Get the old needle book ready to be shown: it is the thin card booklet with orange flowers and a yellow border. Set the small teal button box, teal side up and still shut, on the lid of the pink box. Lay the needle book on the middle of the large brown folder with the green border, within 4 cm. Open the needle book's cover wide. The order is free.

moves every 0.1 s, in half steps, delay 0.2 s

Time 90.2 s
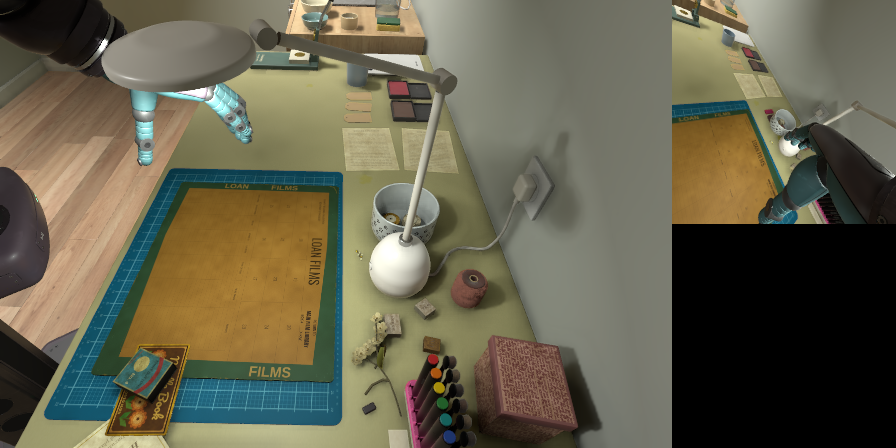C548 R455571344500600500583500556096t515488623i521606624m504606625r487607622l472604602e349504346

hold
Rm500498500
Ri498500500m500481499r500489501l500498501
Ri496500500m500456485r500458494l502476507
Ri495500500m502446462r502437467l506446496
Rm502460457r503451448l507440468
Ri498500500m502484470l505463455
Rl501490466
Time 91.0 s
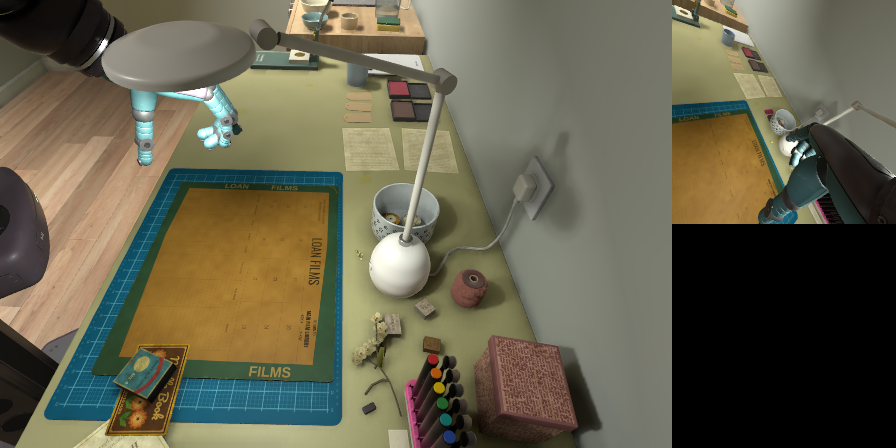C548 R455571344500600500583500556072t515488623i516604624m506545585r490540580l478541585e349504346

Rm500499494l500500486
R498500500t500501500i500499500m500500496r500501495l500501494
R493514491494506499500t500511501i500489501m500500497
R485534479486514498500t500515503i500486503m500500497r500500496l501501497
R475556468476524496500t500507501i500494501m500500499r500500499l500500499
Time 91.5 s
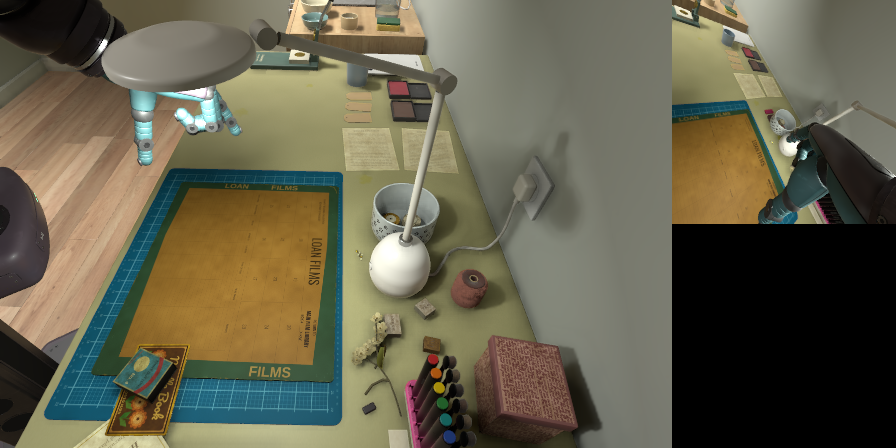C548 R454571344500600499583500556066t515491624i515601625m506544575r490540567l479539560e349504346

R468572458470530495500t500513501i500487501m500500499r500500499l500500499
R465582454466534495500t501523500i501476500m500500497r500500497l500500498
R463586451464534494500t500502500i500498500m500500501r499500500l501500500
R464586450464534494500t499489499i499513499r500500501l500500501
R464586450462534494500t499484499
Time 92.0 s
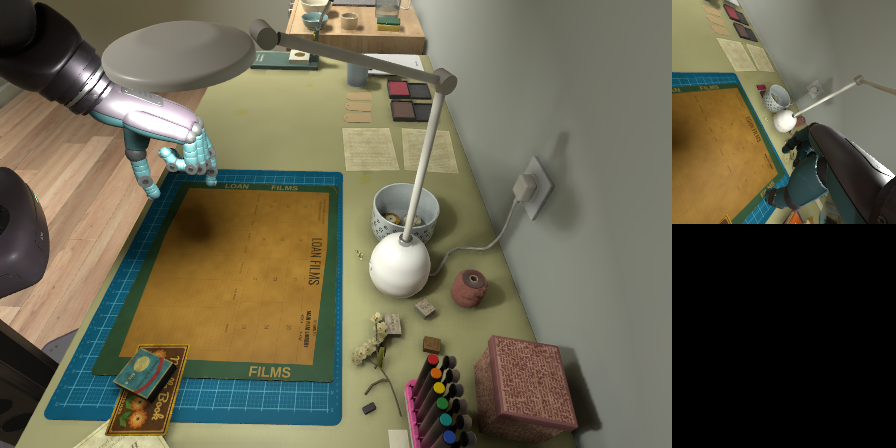C548 R448587334501597477594507534037t515511626i516582627m506544573r490540565l479539558e342504347

R467582452464532494500t500492499l500500501
R471576457468530495500
R474570461472528496500
R474566463474526496500
R476564464474524496500
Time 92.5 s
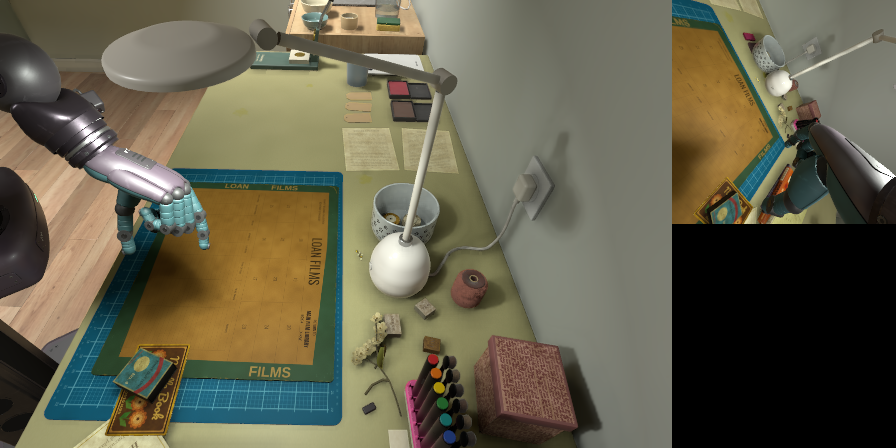C548 R442603324496590456599509511055t515499625i515594626m506544574r490540566l479539560e343504348

R476564462473526494500
R474570459471528493500
R473576455467530493500e602510458
R473582451465532492500e627520452
R474584449463534490500
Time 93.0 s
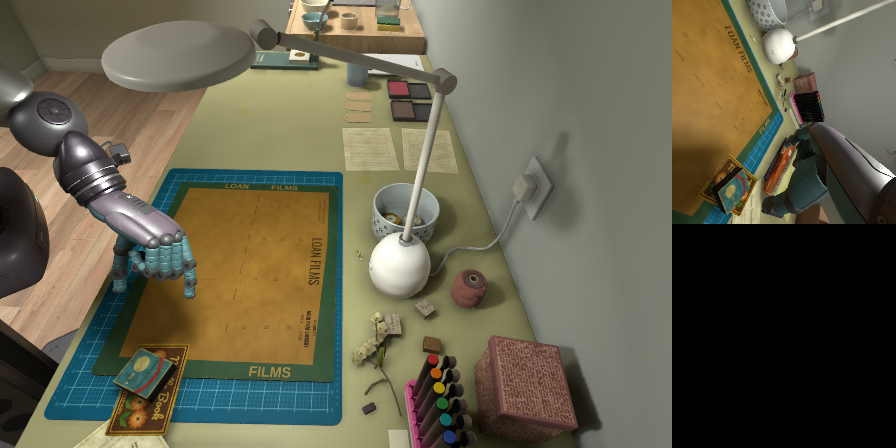C548 R436616316490581442599507492055t515499625i515594626m506544574r490540566l479539560e355504343

R474584449463534490500
R473582453465532492500
R475574457469528493500
R477560466474522496500
R485536477482514497500
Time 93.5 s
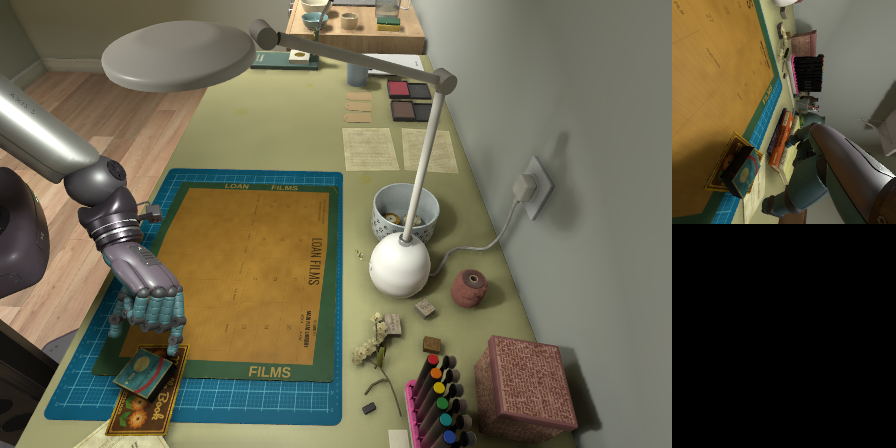C548 R431632305479566428595497469055t515499625i515594626m506544574r490540566l479539560e387514336

R492518489
hold
hold
hold
hold
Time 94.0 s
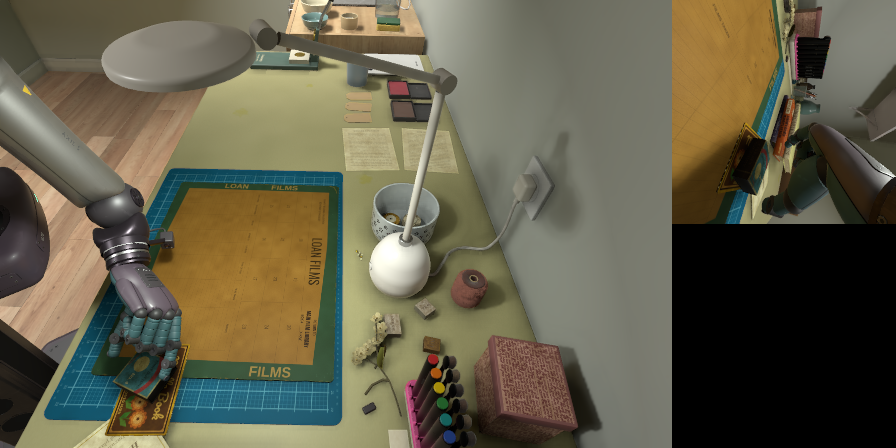C548 R429637302475561425593493463055t515499625i515594626m506544574r490540566l479539560e397520335

hold
hold
R496498497
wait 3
R500504500
R498524502
R498546502t500505500i500496500e549538488
R498556502502500498500t500511500i500490500e557548485
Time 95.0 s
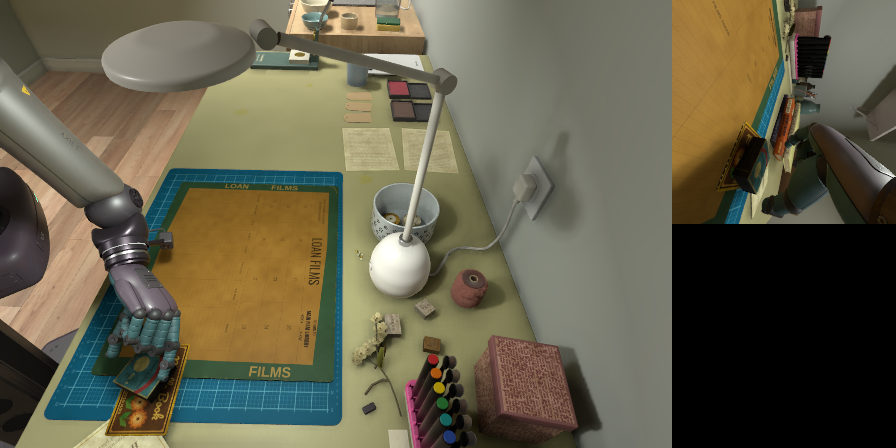C548 R429638302475561425593493463055t515499625i515594626m506544574r490540566l479539560e398521335

R498552502t500511500i500490500e551548486
R498536502t500499500i500501500
Rt500504500i501497500m500500499r500500499l500500499
Rt500509500i501491500m500500497r500500497l501500497
Rt500512499i501488499
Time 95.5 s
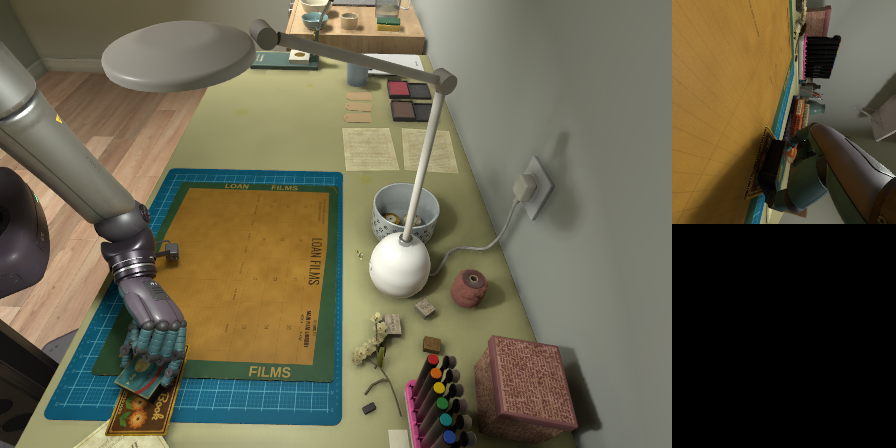C548 R428647302475562425593493463044t515507625i515587626m506544574r490540566l479539560e407528333

Rm500500497r500500497l501501497
Rt501511499i501489499m500500497r500500497l501501497
Rt501512499m500500497r500500497
Ri500489499m500500497r500500497l500500498
R500488498m500500497r500500497l500500498
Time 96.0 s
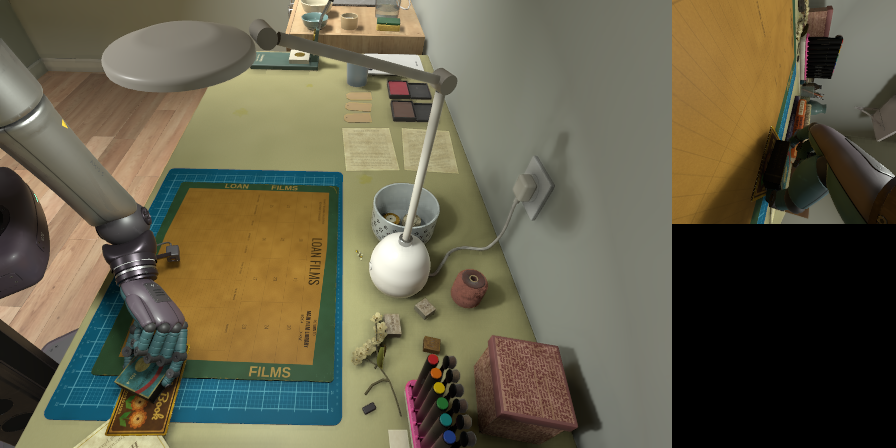C548 R428647302475562426593493463039t515510624i516584625m506544569r490540561l479540555e407529333

R502468498
R511442498m500500497r499501498l500501498
R523418498500498500500
R539400498500492500500m500501497
R555390497500484500500r500501499l500501499
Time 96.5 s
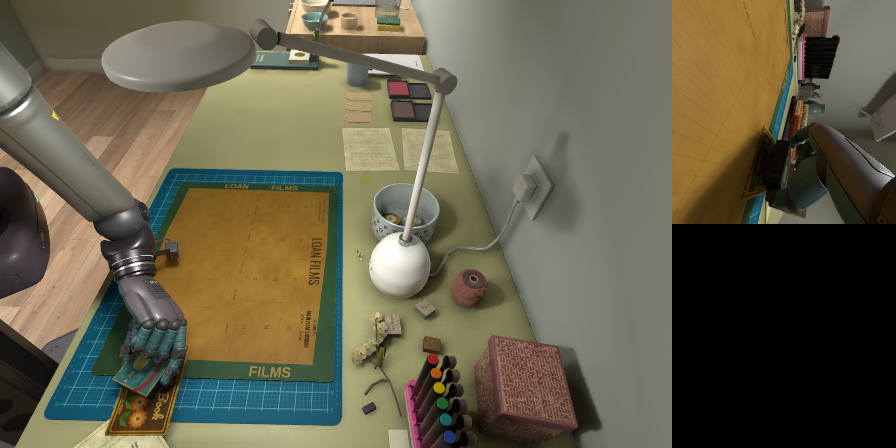C548 R430640302475562425593493464038t515511624i515584625m506544565r490541557l479541552e399522334

R576394494500478500500
R599408492500474500500
R617428491500472500500r500502499
R629446491500470498500e496500487
R635460490498470498500e515510480
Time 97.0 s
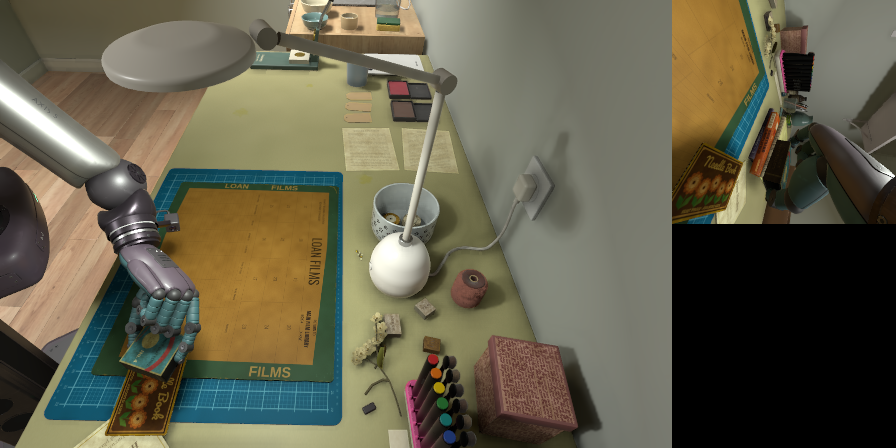C548 R444622302484562423597493475039t515511624i515584625m506545563r490542556l478542551e383512336

R637468490498470498500e528518476
R637472490500470500500
R637472490500470500500
R638474488500470498500
R640474488500470498500
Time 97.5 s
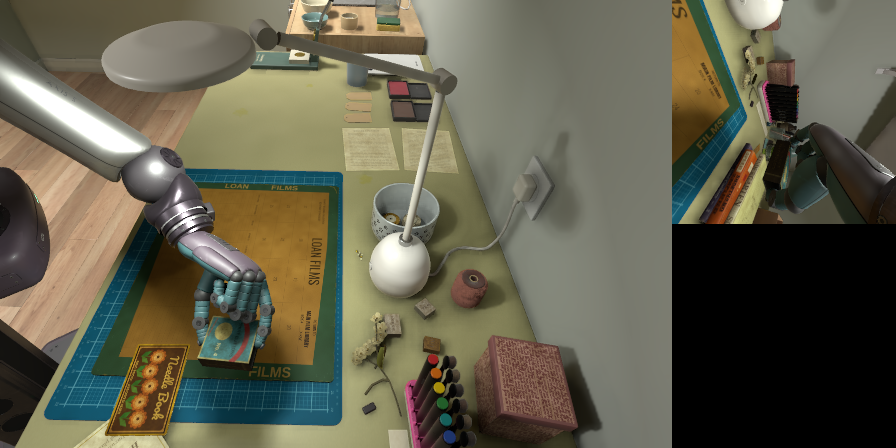C548 R473614300500562421600493495039t515511624i515584625m506545563r490543556l478542551e388515333

R640474488500470498500
R640476488500470498500
R637478490500470498500
R638482488500470498500t499511499
R640486488500470498500e564562470
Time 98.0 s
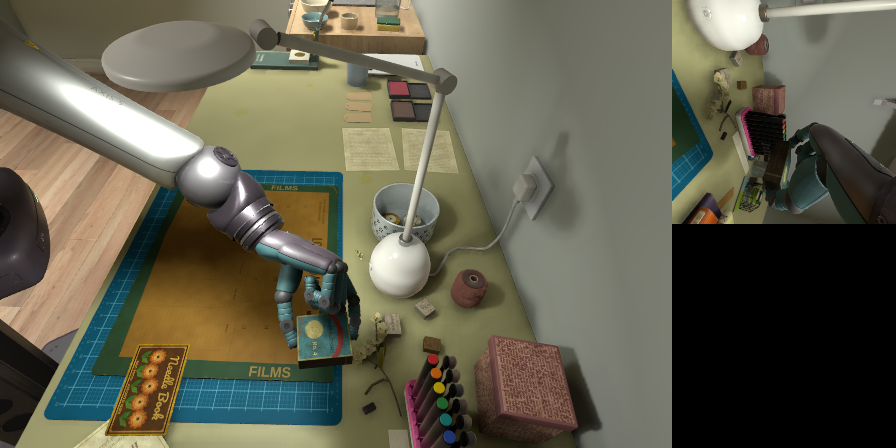C548 R505608299518562423598493517039t515511624i515584625m506545563r490543556l478542551e398522329

R640492488500470498500
R642496489500470498500
R641498491500470498500
R641504492500470498500
R639512492500472498500
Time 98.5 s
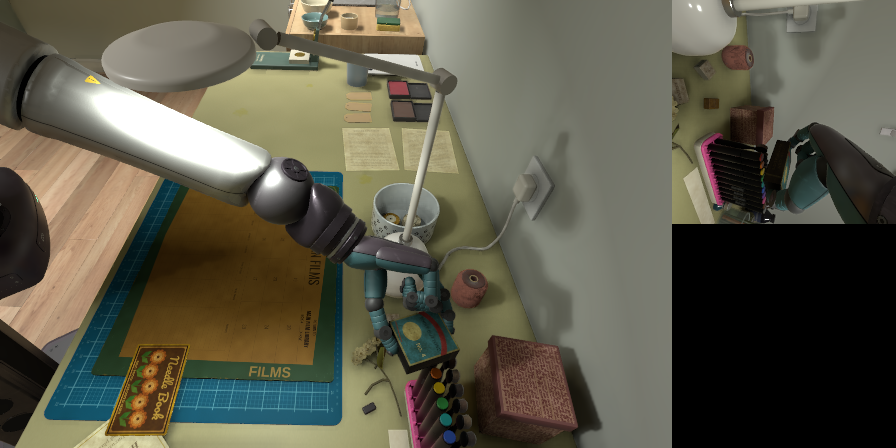C548 R531607297532562428593493535039t514510624i515584625m506545563r490543556l478542551e412537323

R628528488500476498500
R607548487
R577566486
R550570490
R527560494
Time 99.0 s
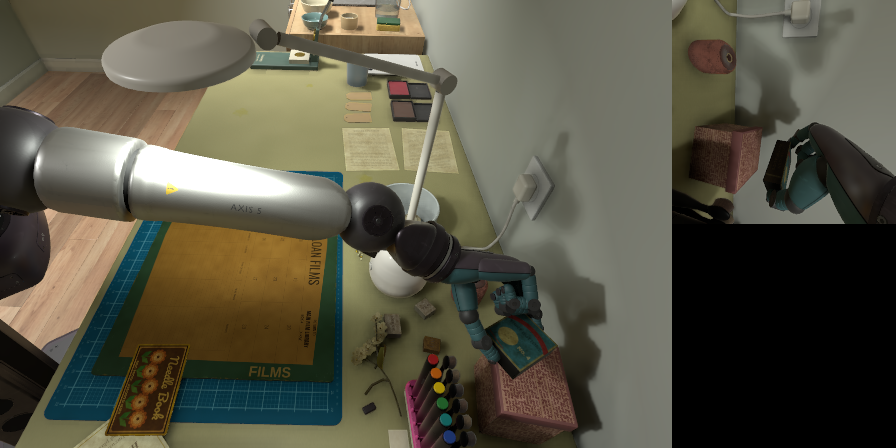C548 R558610297543561434586493550039t514510624i515584625m506545563r490543556l478542551e427568318

R511538496
hold
hold
hold
hold
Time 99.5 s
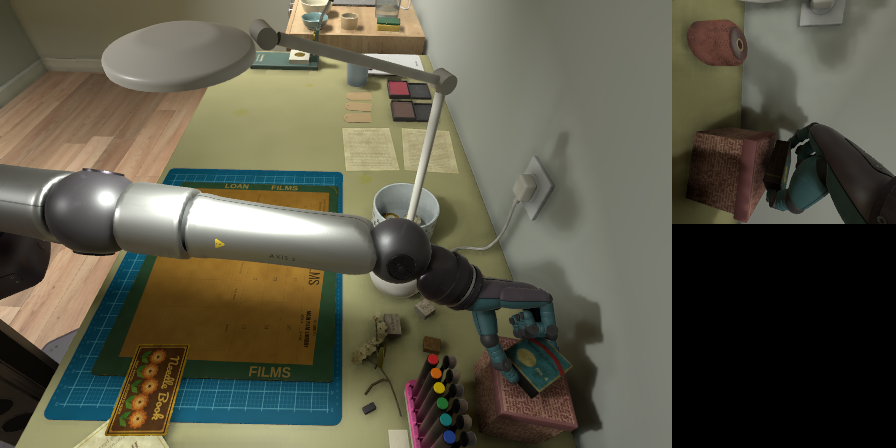C548 R564620296543562434586493550039t514510624i515584625m506545563r490543556l478542551e430581322

hold
Rt501512499
R495496503
hold
R495494503
R495496503
hold
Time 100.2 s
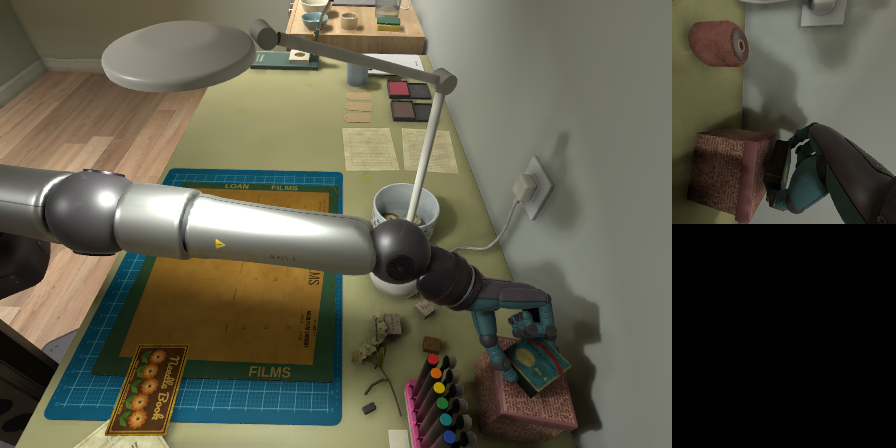C548 R564620296544562434586492550039t514511624i515584625m506545563r490543556l478542551e430580322

hold
hold
R496500499
R496504501
R496508501
R498510502
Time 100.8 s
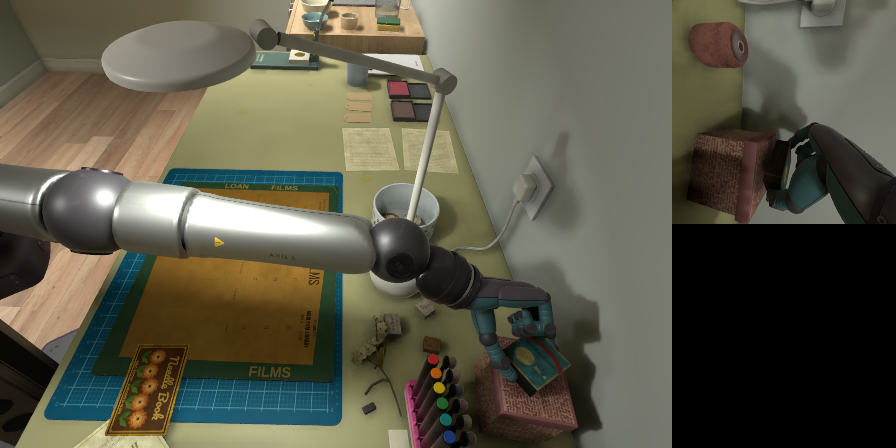C548 R564620296544562434586492550039t514511624i515584625m506545563r490543556l478542551e430580321

R498510500
R498510502
R496510501
R496512501
R496512499
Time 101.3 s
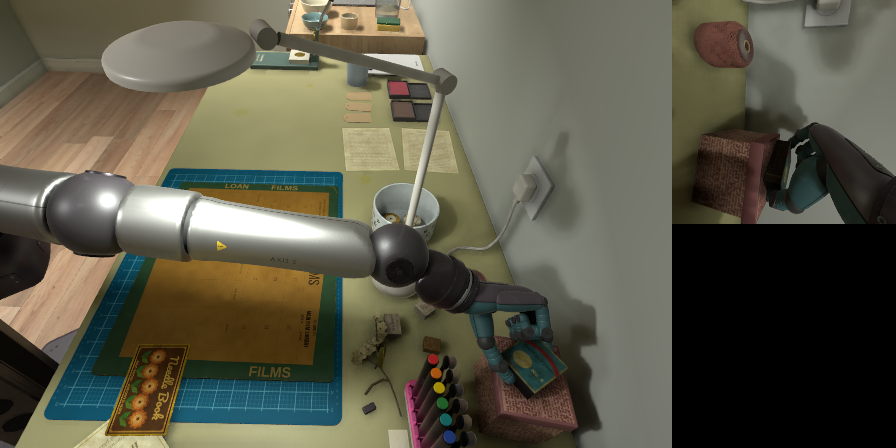C548 R564623296543562434586492550039t514511624i515584625m506545563r490543556l478542551e430581322

R498512500
R496496501
hold
Rt503511500i502488500
hold
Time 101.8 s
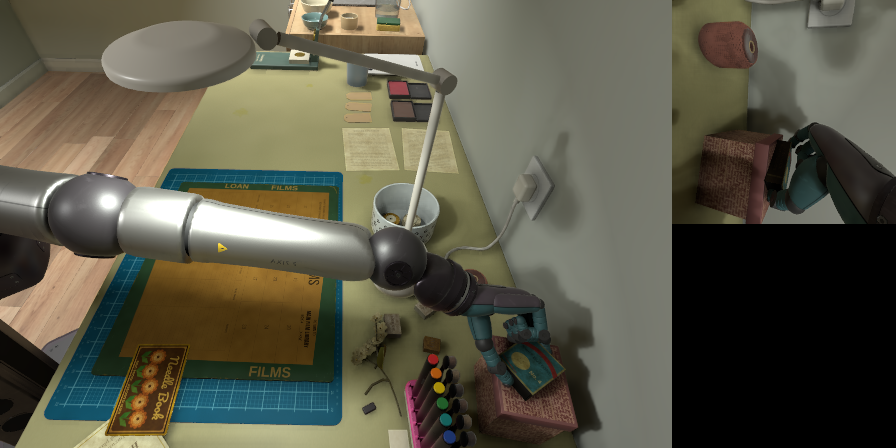C548 R563624296543561434586493550039t514511624i514584625m506545563r490543556l478542551e430581321

hold
R498498502
Rt501509500i500491500
Rt500503500i500497500
Rt500499500i500501500
Rt500497500i500503500
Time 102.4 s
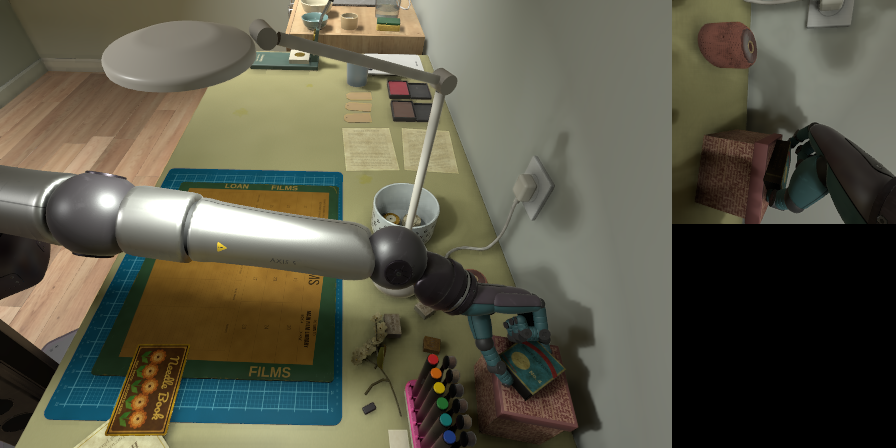C548 R564624296543562434586493550041t514509625i515585626m506545563r490543556l478542551e430581321

Rt500495500i500505500
Rt501493500i501507500m500499505r500498504l500499504
Ri500505500m500498507l500499503
Ri500502500m500498507r500498507l501498505
Rm500500506r500500504l500500503
Rm500501504r500500504l500500503
Rm500501503l500500502
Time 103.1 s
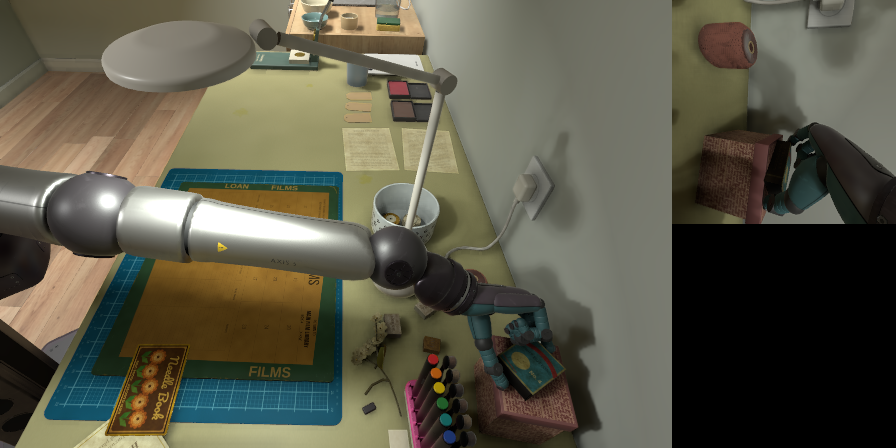C548 R564624296543562434586492550051t515502625i515592626m506543570r490541562l479540555e430581321

Rr500500502
Rl500500501
Rr500499501l500500501
Rr500499501
hold
hold
R496498499l501499501
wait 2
R494476499t500497500i500502500
R490452500
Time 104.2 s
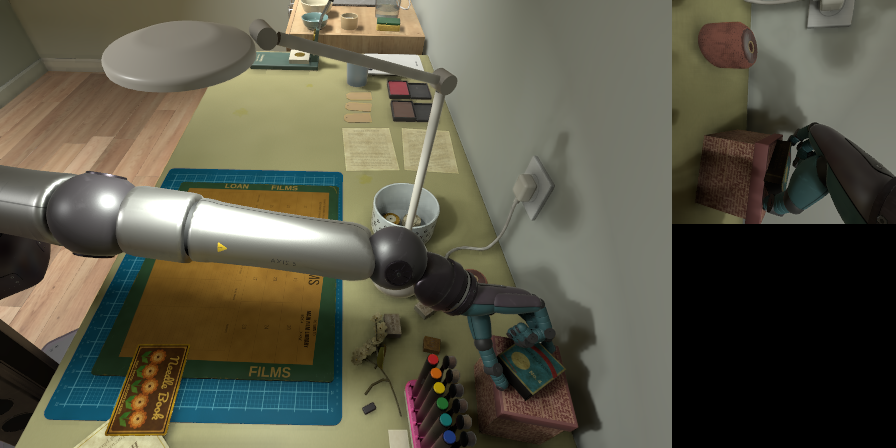C548 R564624296543562434586492550051t515502625i515592626m506544574r490540566l479539560e430581321

R479424503t500498500
R462412508
R437426512
R414450518
R398474518e434352509
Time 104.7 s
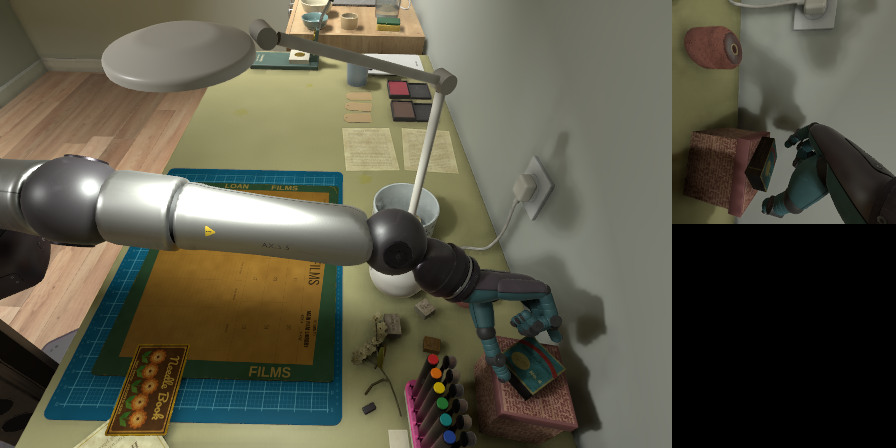C548 R560612297544561434586492550055t515499625i515594626m506544574r490540566l479539560e426566318

R396490516e442370533
R398500514e449388554
R398504516504504503500e450406549
R386502518512506504500e436414520
R371502520519510507500e420418493
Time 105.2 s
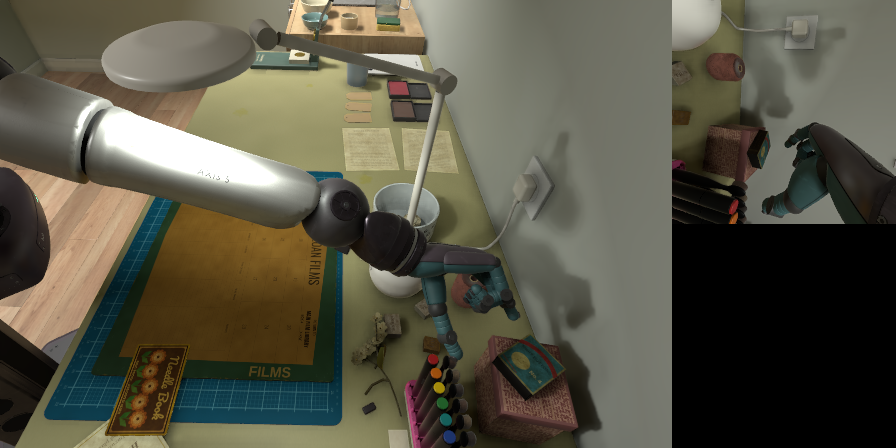C548 R542608300544561434586492551055t515499625i515594626m506544574r490540566l479539560e414539324

R361504520527514508500e413422488
R357508519533518511500
R357514517535520512500
R358518511537520512500
R357522507539520512500
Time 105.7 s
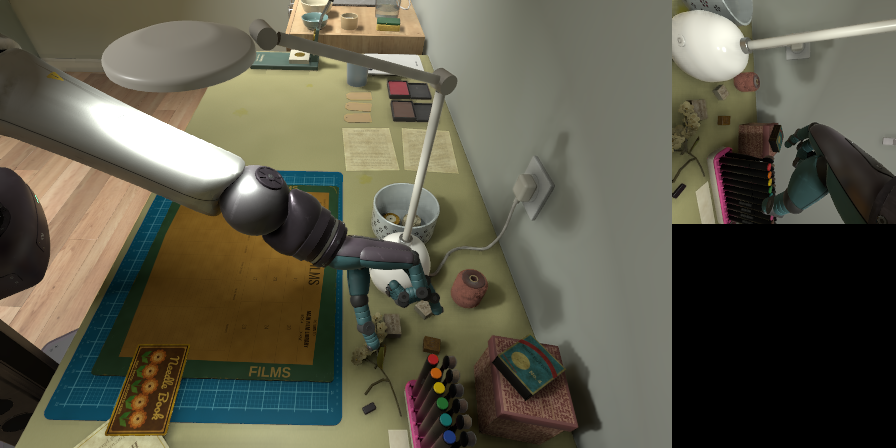C548 R516609303536572441590490542055t515499625i515594626m506544574r490540566l479539560e397524323

R364522504537518512500
R378522504533516511500e441458537
R396520503527514508500e461464563
R408518503525514506500e473472569
R398520502527516508500e465474555
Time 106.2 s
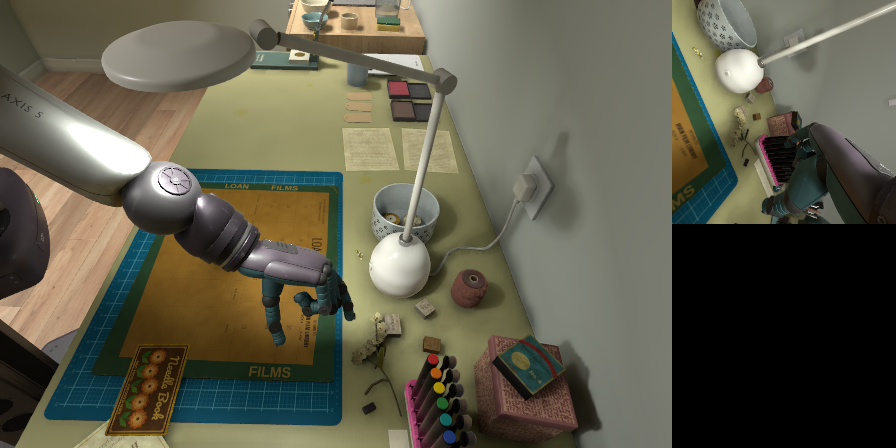C548 R489614304522587456595490528055t515499625i515594626m506544574r490540566l479539560e383514328

R381524499533518511500e453476537
R367528499535518512500e445476526
R360530500537518512500e445478517
R362536500537518512500
R366544501537518512500
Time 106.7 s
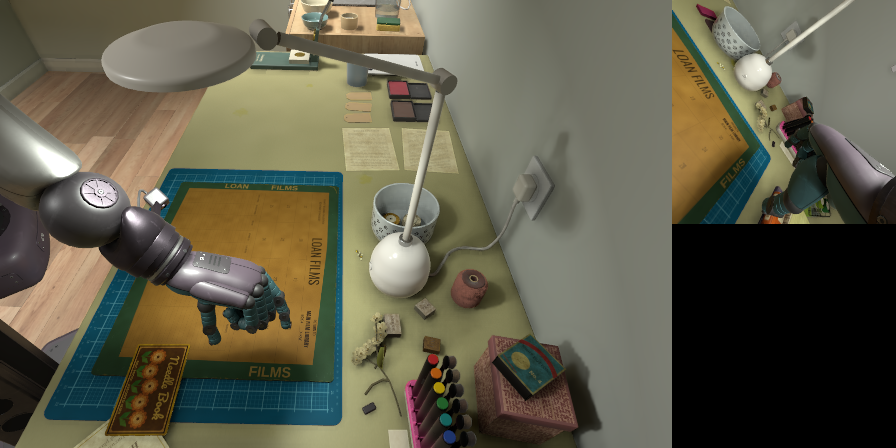C548 R466618305512596473598492516055t515499625i515594626m506544574r490540566l479539560e374509336

R376562500537518512500
R387580500533518511500
R407592501523512510500
R424594504513508506500
R445584503
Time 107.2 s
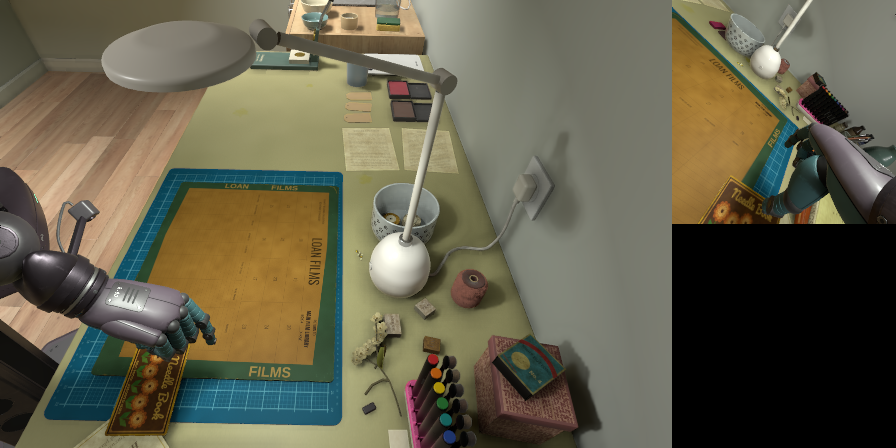C548 R438632305502600498600498501055t515499625i515594626m506544574r490540566l479539560e371508333

R459570503
R475546502
R486526502
hold
R498502500
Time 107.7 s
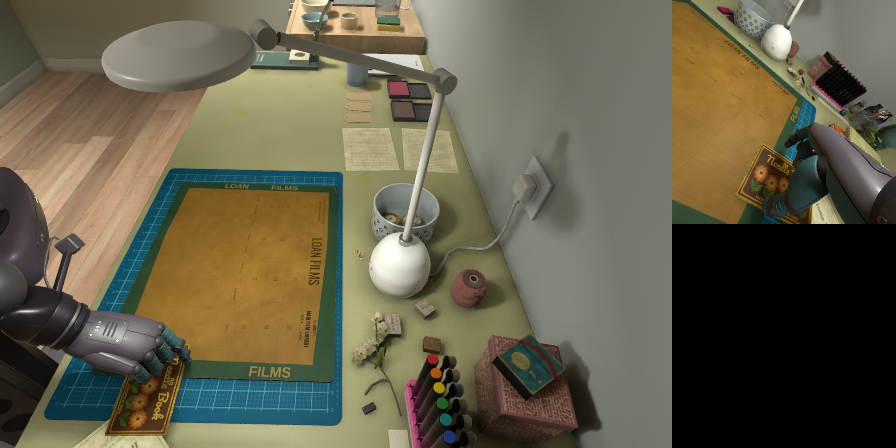C548 R430645305500600500600500500055t515499625i515594626m506544574r490540566l479539560e380512327

hold
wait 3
R502500500
R502502500
hold
hold
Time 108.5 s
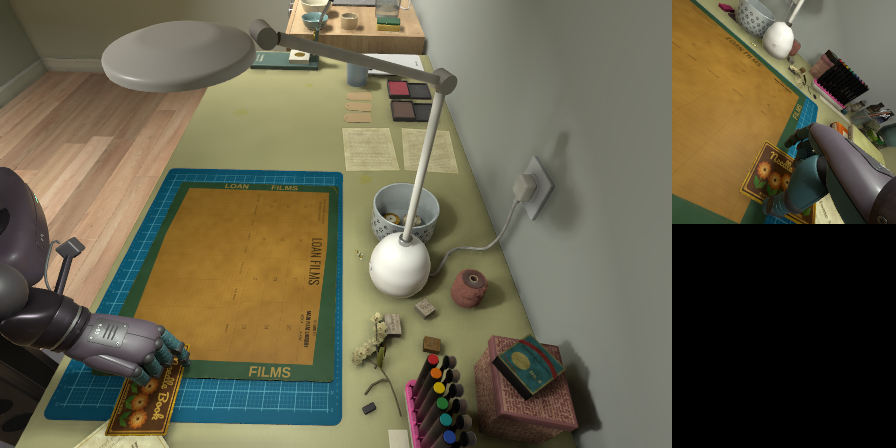C548 R430645305500600500600500500055t515499625i515594626m506544574r490540566l479539560e380513327

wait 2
R500502498500498498500
R501506496500496498500
R499510496
R498512498
R498510500
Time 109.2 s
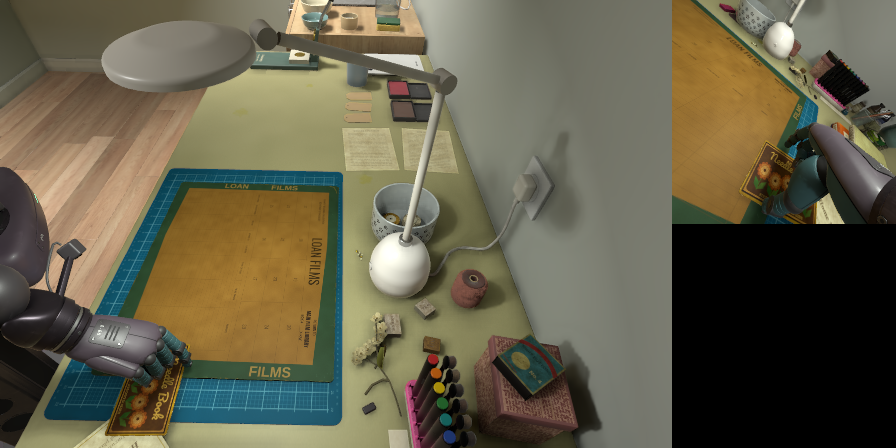C548 R431646305501600500600499501055t515499625i515594626m506544574r490540566l479539560e382514325

R498510500
R500508500
R500508500
R500508500
R498498500
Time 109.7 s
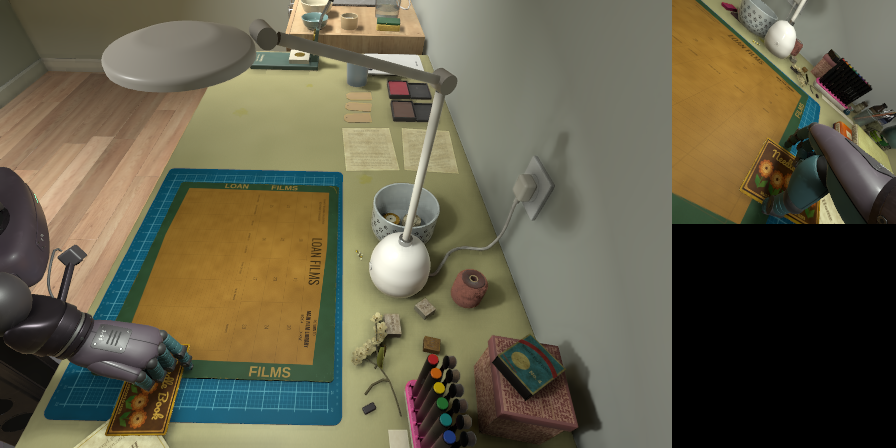C548 R431648305501600500600499501055t515499625i515594626m506544574r490540566l479539560e384515324

R498498500t500501500
hold
Rt500501500
Rt500501500
hold
Rt500501500
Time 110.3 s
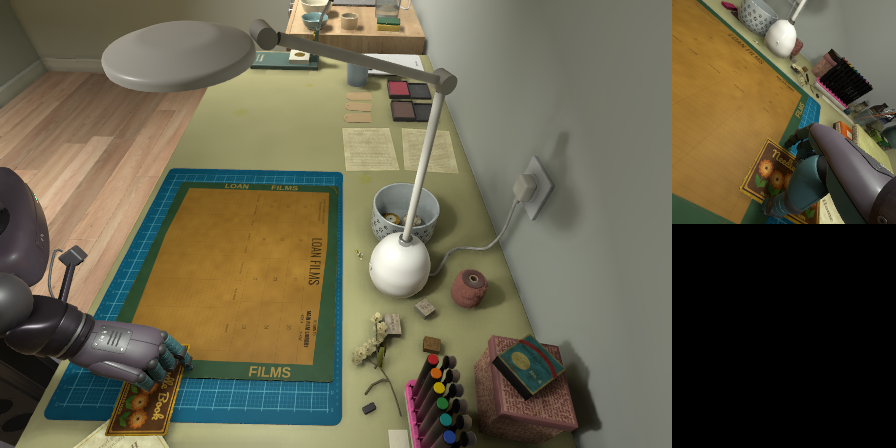C548 R431648305501600500600499501055t515499624i515594626m506544574r490540566l479539560e383515324

R500500502
R500502502t500505500i500496500
Rt500512500i500489500
Rt500512500i500489500
Rt500512500i500502500
Rt500504500i500498500m500500499r500500499l500500499
Rm500500497r500500498l500500498
